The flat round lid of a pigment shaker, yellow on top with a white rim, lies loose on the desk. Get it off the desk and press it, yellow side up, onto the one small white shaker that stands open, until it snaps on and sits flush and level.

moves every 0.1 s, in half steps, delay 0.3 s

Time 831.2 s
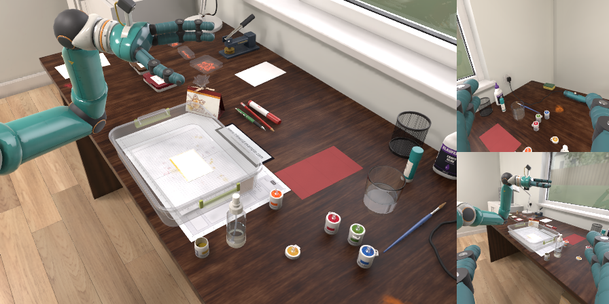C540 R451613297510508599599489491126t500425646i512574647m488574647e400663215 L483590418595507471470513406126t500575645i512426647m488426647e410653461

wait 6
L500500500
hold
hold
L505504496499500502500t500499500i500501500m500501500
L525526478491498513500t500491500i500509500m500509500
L547550457485494526500t500488500i500512500m500512500
L557562449481492531500t500489500i500511500m500511500
L558564450481492531500t500492500i500511500m500511500
L557566452481494531500t500494500i500511500m500511500
L554568452481494531500t500494500i500511500m500511500
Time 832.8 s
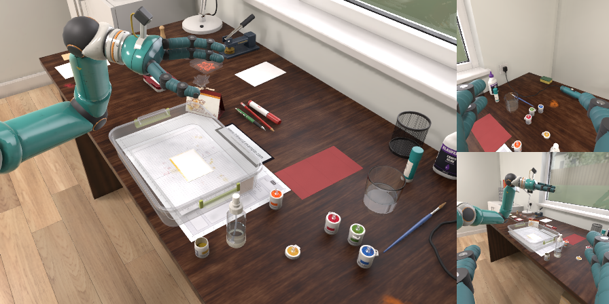C540 R451613297510508599599489491126t500425646i512574647m488574647e400663215 L491599410594519473472499404109t500564646i512438647m488438647e412649462

L553572454481494531500t500494500i500511500m500511500e533476486
L554574457481494531500t500493500i500511496m500511496e537484482
L551576460481494531500t500492499i500511491m500511491e535490480
L548576462480492533500t500492500i500513485m500513485e539498475
L545574466485492533500t500491497i500512488m500512488e546504468
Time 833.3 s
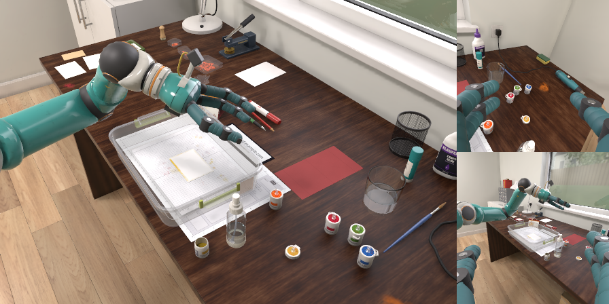C540 R451613297510508599599489491126t500425646i512574647m488574647e400663215 L506619398587541473482476405082t500554646i512455646m488455646e420641459

L541572468489492534500t500491493i500511493m500511493e546508464
L534562475495490533500t500491489i500510497m500510497
L527550482501488534500t500488487i500512499m500512499
L523546484504488537500t500490491i500512500m500512500
L520542485505488535500t500492495i500505500m500505500
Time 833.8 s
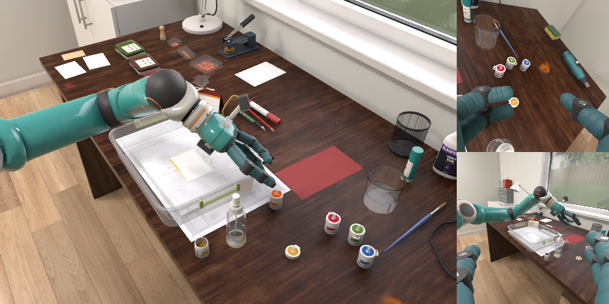C540 R451613297510508599599488491126t500425646i512574647m488574647e400663215 L517639389573563474500461408048t500539639i512474631m488474631e432641451

L519540486506488533500t500494498i500505500m500505500
L520540489508490534500t500495500
L518540491508490534500t500492500i500502500m500502500
L517542490508488534500t500493500
L517544490508488534500t500494500
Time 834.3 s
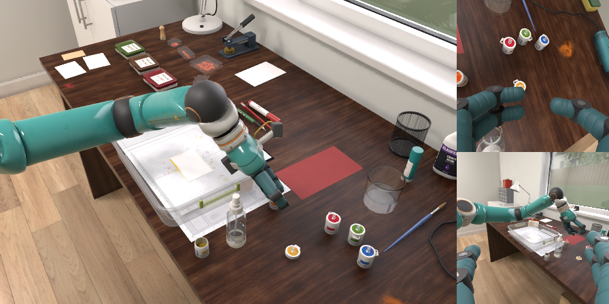C540 R451613297510508599599489491126t500425646i512574647m488574647e400663215 L522650386553583484521468407026t500527629i512484631m488484631e442639440

L517544492506488533500t500495500
L519544494506488533500t500499499i500501499m500501499
L516544494508488534500t500497498i500503499m500503499
L513546495508488534500t500499500i500501500m500501500
L512542496507490532500t500497499i500502499m500502499
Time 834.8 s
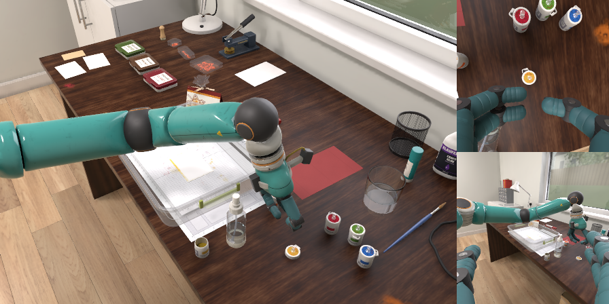C540 R451613297510508599599489491126t500425646i512574647m488574647e400663215 L527663384522597494540486409015t500518630i512485631m488485631e455635421

L507526500504494519500t500499501i500498501m500498501
hold
hold
hold
L507528497501498498500
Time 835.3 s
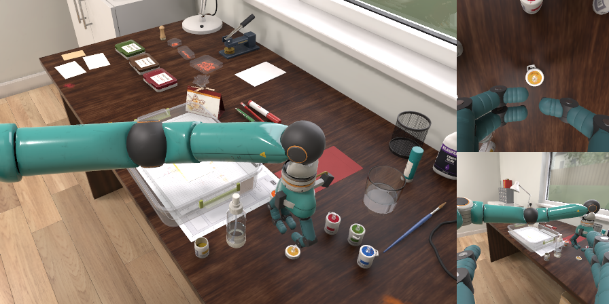C540 R451613297510508599599489491126t500425646i512574647m488574647e400663215 L528672383499600499548500412012t500516629i512486631m488486631e460631407

L509552497
L506554499
L503542499501500498500
L500532500
L500524500
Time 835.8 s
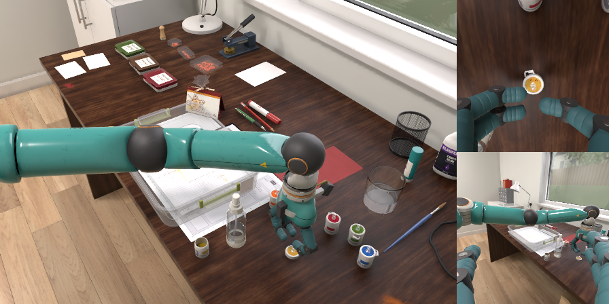C540 R451613297510508599599489491126t500425646i512574647m488574647e400663215 L530679383500600500549500413013t500516630i512485631m488485631e460633406

L502514501500500500500
L500506500
hold
hold
Lt500496500i500505500m500505500
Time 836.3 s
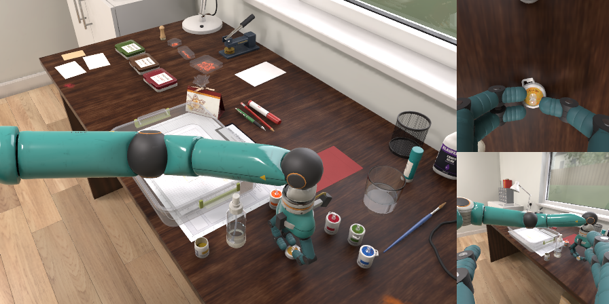C540 R451613297510508599599489491126t500425646i512574647m488574647e400663215 L530685383501600501549500413013t500516630i512485631m488485631e459637406

Lt500495500
Lt500495500i500506500m500506500
Lt500496500i500506500m500506500
Lt500496500i500506500m500506500
Lt500501500i500501499m500501499
Lt500499498i500503497m500500498
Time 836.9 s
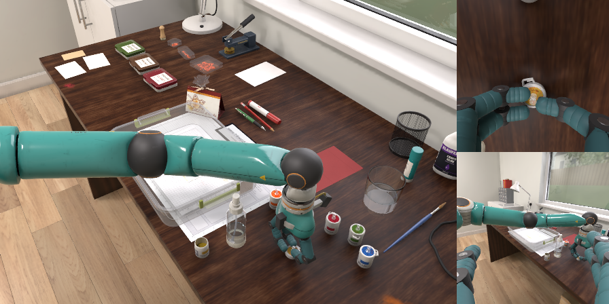C540 R451613297510508599599489491126t500425646i512574647m488574647e400663215 L530685383501600501549500413004t500511630i512490631m488490631e459637406

Lt500498497m500500498
L500498500m500501499
L500492500t500497499i500504498m500502500
L500484500
L500472500
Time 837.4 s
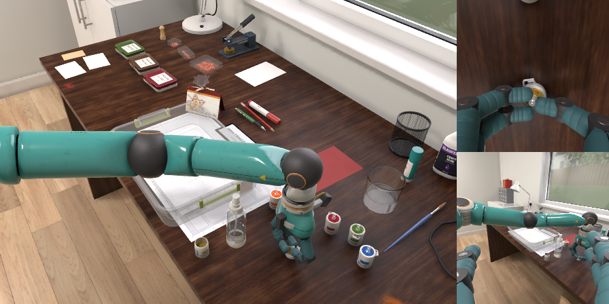C540 R451613297510508599599489491126t500425646i512574647m488574647e400663215 L530685383501600501549500413000t500510629i512492631m488494629e459637406

L500458500
L498442499t500498499i500503499m500501500e507476493
L498436499
L500456500
L500484500
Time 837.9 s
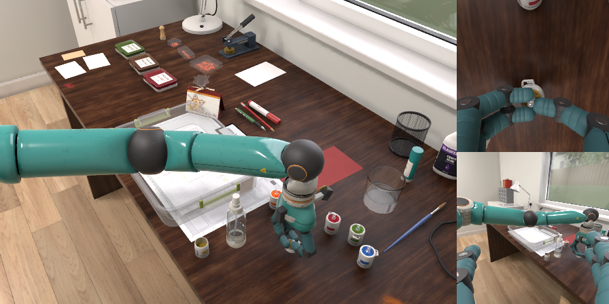C540 R451613297510508599599489491126t500425646i512574647m488574647e400663215 L530678383501600501549500413000t500509629i512493630m488496629e460633406

L500500500i500503499
hold
L498498496500498500500
L483488472500488500500
L467478446500478500500e499502504
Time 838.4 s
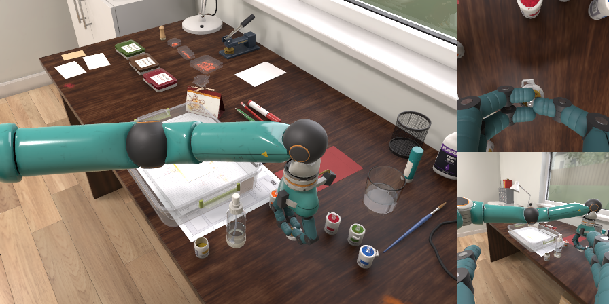C540 R451613297510508599599489491126t500425646i512574647m488574647e400663215 L530670383501600501549500413000t500508629i512494631m488496629e461630405

L444472437500472500500e496496524
L423472443499468502500e491490542
L406482460499466502500e485486560
L398488479499464502500e479482570
L397496502499464502500e469474581
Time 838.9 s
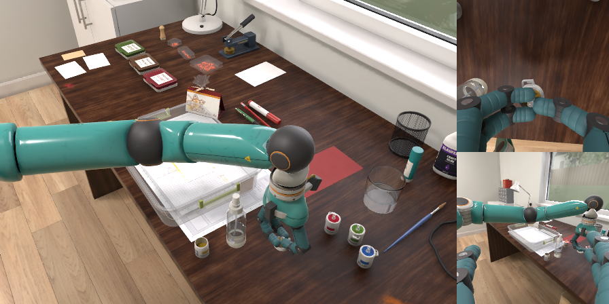C540 R451613297510507599599489491126t500425646i512574647m488574647e400663215 L518665370501600501565500424000t500508629i512494631m488496629e459630410

L399500523498466503500e460460587
L409508544498468503500t500498499e451456593
L423512559498468503500m500501500e447466585
L447512560498472503500e452482567
Re497496501 L468506553499480502500e458482551
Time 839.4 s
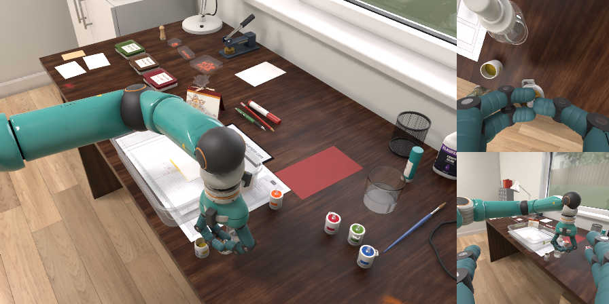C540 R451613297510508599599488491126t500425646i512574647m488574647e400663215 L492664372501600501586499448000t500508628i512494631m488496629e450621432

R500502500 L484508530501490503500
L496500509499496502500i500503499
hold
hold
L503522502
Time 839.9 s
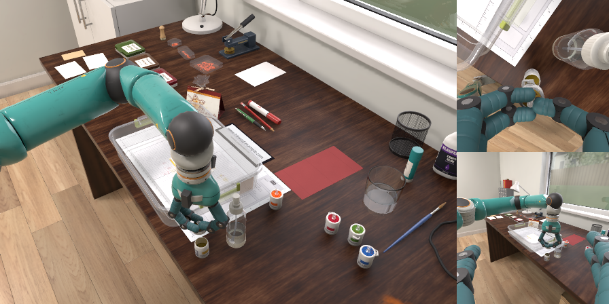C540 R451613297510508599599488491126t500425646i512574647m488574647e400663215 L483666383500600500593500462000t500508629i512494631m488497629e441618443

L504546501
L503548499
L502534501
L500518500
hold
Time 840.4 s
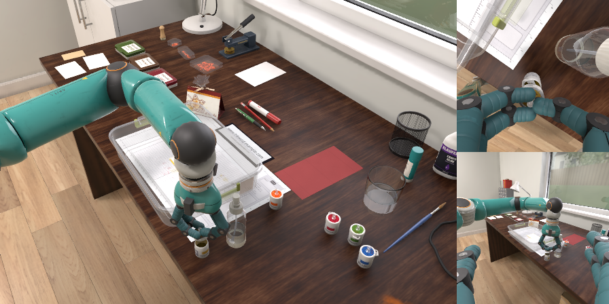C540 R451613297510508599599489491126t500425646i512574647m488574647e400663215 L484673383499600500593501463000t500508629i512495631m488497629e441621444

hold
hold
L499504502
L499508502
L499510502
L500508500
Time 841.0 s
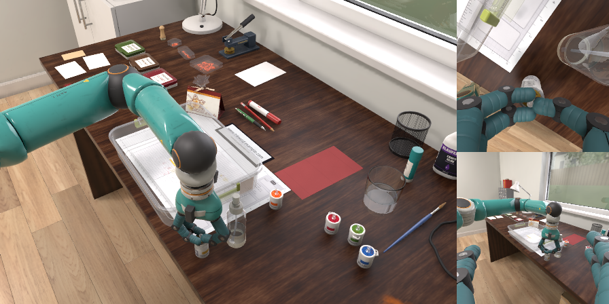C540 R451613297510508599599489491126t500425646i512574647m488574647e400663215 L484676383499600500593501463000t500508629i512495631m488497629e441622444

L498508499
L498510499
L500514500
L500518500
hold
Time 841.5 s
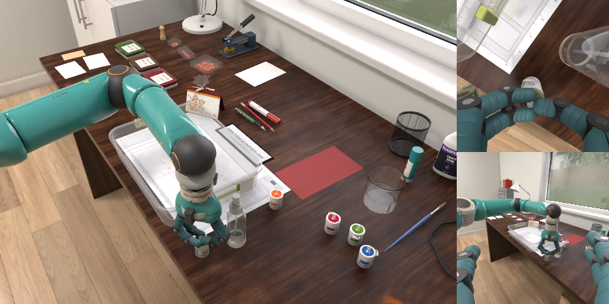C540 R451613297510508599599488491126t500425646i512574647m488574647e400663215 L484678383500600500593500463000t500508628i512495630m488497629e441622444

hold
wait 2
L499506502
L499498502
L500490500
L498486499
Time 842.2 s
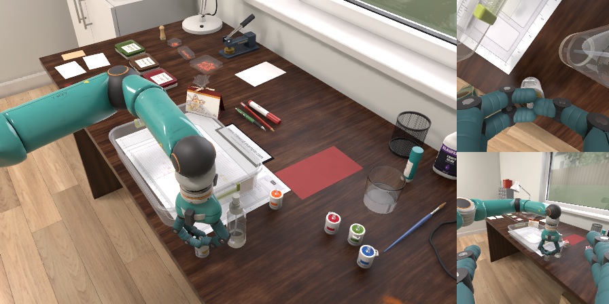C540 R451613297510508599599488491126t500425646i512574647m488574647e400663215 L484678383500600500593500463000t500508628i512496629m488497629e441623444

hold
L500496500
hold
hold
L500504500
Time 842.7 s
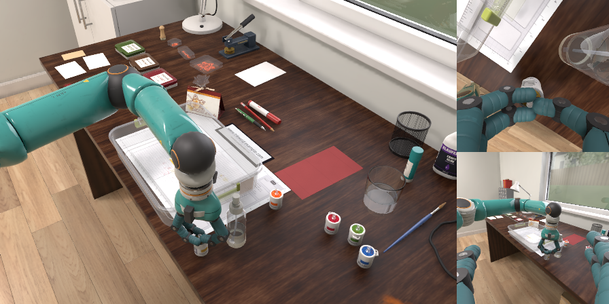C540 R451613297510508599599489491126t500425646i512574647m488574647e400663215 L483676383499600500593501463000t500508628i512495630m488497629e441622444

L500510500
L500510500
L500506500
L500504500
hold
hold
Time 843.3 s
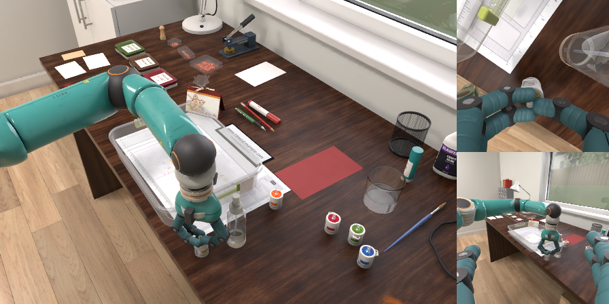C540 R451613297510508599599489491126t500425646i512574647m488574647e400663215 L484677383500600500593500463000t500508628i512495630m488497629e441622444

Lt500499500i500500499m500498500
Lt500509501i500490500m500488501
L500500500t500518503i500481501m500478502
Lt500520502i500478501m500482501
Lt500519501m500486500
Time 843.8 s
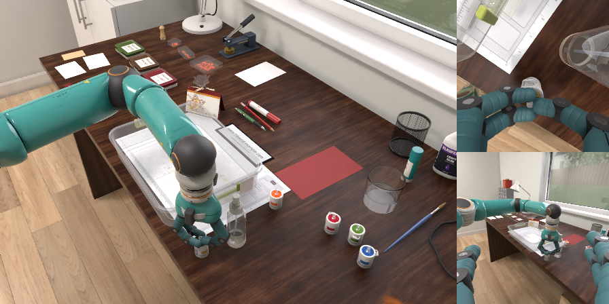C540 R451613297510508599599489491126t500425646i512574647m488574647e400663215 L484678383499600500593501463000t500508628i512495630m488496629e441623444

Lt500510500i500489500m500490500
Lt500503500i500492500m500492500
Lm500494500
L500500500t500498499i500499500m500496500
L500498500i500502500m500501500
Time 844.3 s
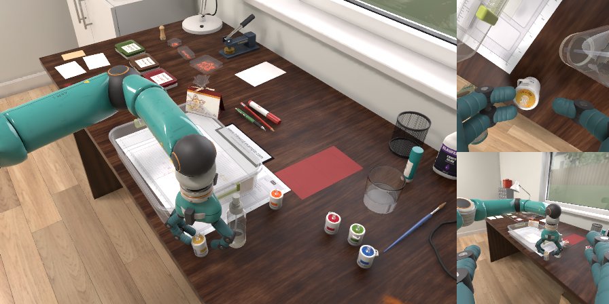C540 R451613297510508599599489491126t500425646i512574647m488574647e400663215 L484678383499600500593501463041t500531630i512473631m488474630e441623444

L500496500i500503500
L500494500
L500486500
L500472500
L499458502499500494500
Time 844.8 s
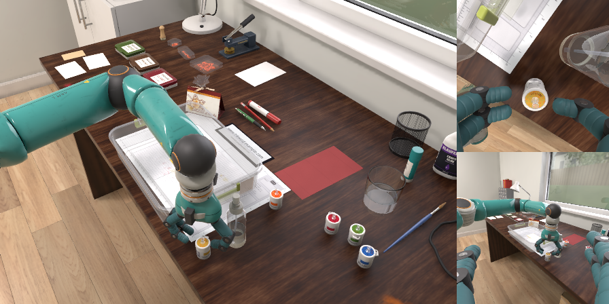C540 R451613297510508599599489491126t500425646i512574647m488574647e400663215 L484677383499600500593501463043t500530629i512470631m488470631e441623444

L497448501499500484500
L493444500498500474500
L493444500497500469500
L493448500496500466500
L492450502496500463500
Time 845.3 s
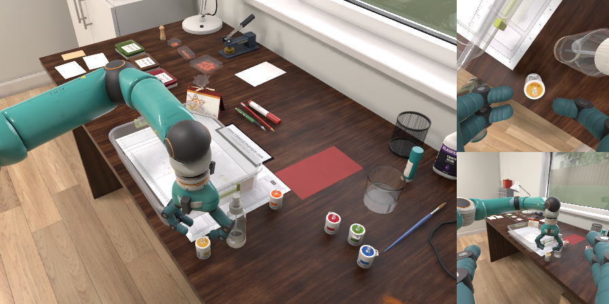C540 R451613297510508599599489491126t500425646i512574647m488574647e400663215 L483667383507600499592493463042t500530629i512471631m488471631e438617446

L492448502497500462500
L490450500498500464500
L490450500496500463500
L486452503496500463500
L483452503496500463500
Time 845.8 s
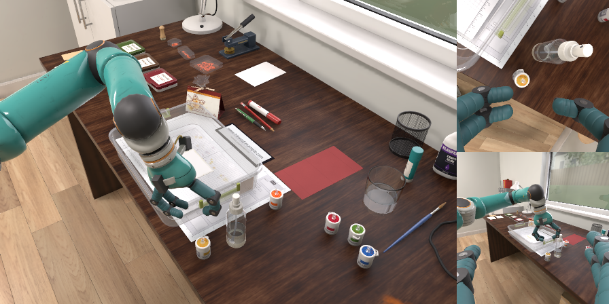C540 R451613297510507599599489491126t500425646i512574647m488574647e400663215 L482654383537593497586465463042t500530629i512471631m488471631e431611452

L482452502496500463500
L484464501496500473500
L493484500499500487500
hold
hold
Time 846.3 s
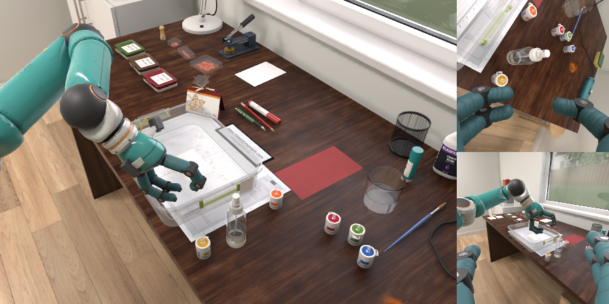C540 R451613297510507599599489491126t500425646i512574647m488574647e400663215 L478639383568573494567435465042t500530629i512471631m488471631e417603459

hold
hold
L500500500
hold
hold
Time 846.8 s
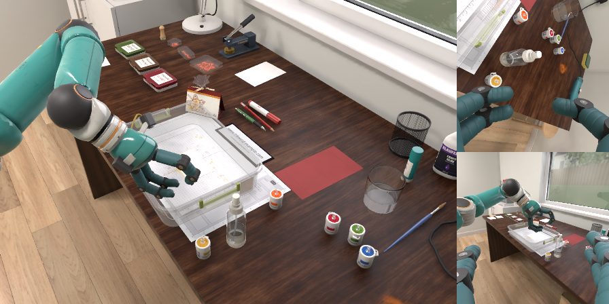C540 R451613297510508599599489491126t500425646i512574647m488574647e400663215 L478638383570571494565433465042t500530629i512471631m488471631e417603459

hold
hold
hold
hold
hold
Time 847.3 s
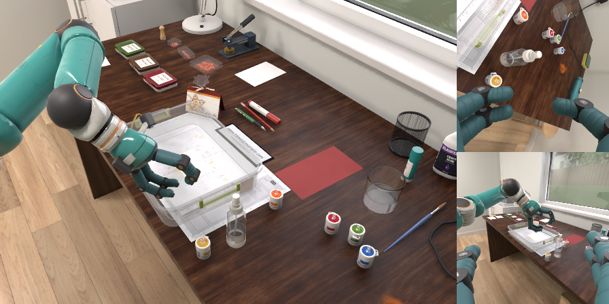C540 R451613297510508599599489491126t500425646i512574647m488574647e400663215 L478638383570571494565433465042t500530629i512471631m488471631e417603459

done
